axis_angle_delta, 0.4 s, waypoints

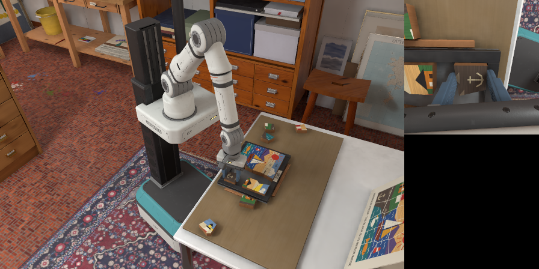R 455 -64 45, -1 1 -100, -92 -40 0, 48. Base. Camera 1089 -761 1078, -58 50 -65, 68 73 -4

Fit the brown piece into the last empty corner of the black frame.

position: 0.0 0.0 0.0; gripper: 6.3
base: 0.1 0.0 0.0
